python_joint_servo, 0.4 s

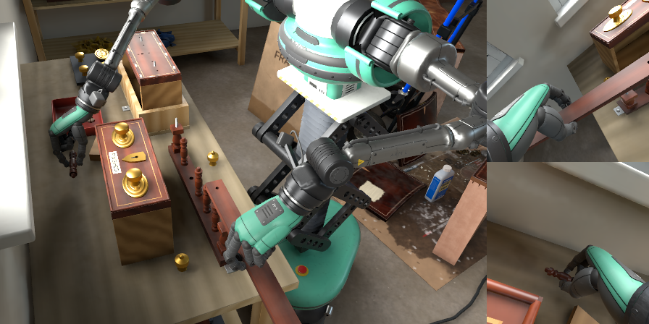R joints 102 26 -121 69 66 -36 89, 698 -122 43, 10 29 -95, 95 -31 0, 6, tips 16 31 125, 16 60 126, 7 44 66, -10 42 59, -22 40 53. L joints 127 82 -122 101 86 -49 10, 536 407 153, 1 1 -100, -98 18 -1, 29, tips 14 -24 124, 23 -68 125, 7 -68 125, -10 -43 56, -22 -42 51. Torso joints 235. Camera 838 775 773, -45 -61 -65, -83 55 6
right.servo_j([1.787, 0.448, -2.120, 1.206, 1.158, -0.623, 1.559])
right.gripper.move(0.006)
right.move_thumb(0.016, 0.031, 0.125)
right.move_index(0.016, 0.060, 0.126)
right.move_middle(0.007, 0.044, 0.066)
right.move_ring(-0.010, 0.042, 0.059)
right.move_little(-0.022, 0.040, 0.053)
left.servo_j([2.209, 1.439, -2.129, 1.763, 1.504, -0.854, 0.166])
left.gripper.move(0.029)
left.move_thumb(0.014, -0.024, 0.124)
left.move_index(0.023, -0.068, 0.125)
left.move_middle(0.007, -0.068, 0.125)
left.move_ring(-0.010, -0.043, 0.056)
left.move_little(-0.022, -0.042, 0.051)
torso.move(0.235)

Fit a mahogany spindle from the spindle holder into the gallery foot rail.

right.servo_j([1.952, 0.482, -2.172, 1.389, 1.204, -0.831, 1.387])
right.gripper.move(0.000)
right.move_thumb(0.017, 0.039, 0.123)
right.move_index(0.017, 0.053, 0.124)
right.move_ring(-0.010, 0.042, 0.058)
right.move_little(-0.021, 0.040, 0.053)
left.servo_j([2.207, 1.438, -2.130, 1.762, 1.504, -0.851, 0.166])
left.gripper.move(0.014)
left.move_thumb(0.016, -0.044, 0.119)
left.move_index(0.022, -0.059, 0.123)
left.move_middle(0.006, -0.057, 0.121)
torso.move(0.236)
